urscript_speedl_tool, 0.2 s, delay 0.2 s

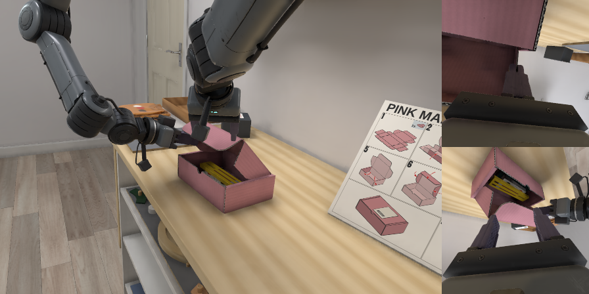R 1 208 672, 6 76 65, -100 3 6, 66. L -58 292 859, 78 29 55, -58 1 82, 2. Base. Camera 402, 2 34 94, 100 -6 0

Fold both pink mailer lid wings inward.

speedl(in_tool([-0.093, -0.044, 0.052, -0.80, 0.43, -0.69]), a=5) # right
rq_move(50) # right
speedl(in_tool([0.000, 0.000, 0.000, 0.00, 0.00, 0.00]), a=5) # left
rq_move(254) # left
set_base([0.000, 0.000, 0.00])
